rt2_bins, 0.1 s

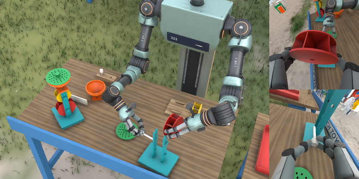R 581 -41 866, 25 84 -49, 94 -8 34, 11, tips 0 -14 145, 12 13 146, -12 14 146. L 639 137 1063, 18 -75 -64, -93 8 -36, 79, tips 0 49 145, 12 -47 146, -12 -49 146. Base. Camera 1436 380 2153, -61 -32 -72, -46 89 -1

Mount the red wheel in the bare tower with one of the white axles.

0 129 128 128 128 128 128 255 128 128 128 128 128 128 128 128 128 128 127 127 127 128 128 124 128 128 128 128 128 128 128 128 128 128 128 128
